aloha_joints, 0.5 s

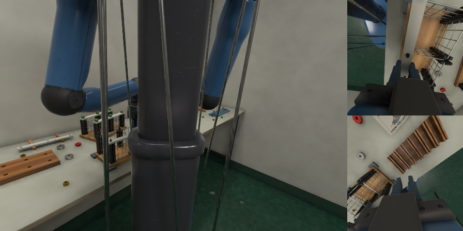R joints -31 7 101 0 -107 16, 418 -12 165, 1 0 -100, 25 -97 0, 19. L joints -29 -25 123 0 -98 164, 253 120 124, 0 0 -100, 71 71 0, 23. Torso joints 820. Base. Camera -466 22 439, 95 -10 -30, -8 -99 7
[-0.505, -0.440, 2.149, 0.000, -1.712, 2.861, 0.25, -0.544, 0.117, 1.759, -0.002, -1.870, 0.288, 0.20, 0.820, 0.000, 0.000, 0.000]

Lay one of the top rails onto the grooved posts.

[-0.506, -0.441, 2.146, 0.000, -1.708, 2.861, 0.42, -0.544, 0.117, 1.760, -0.002, -1.870, 0.288, 0.20, 0.820, 0.000, 0.000, 0.000]
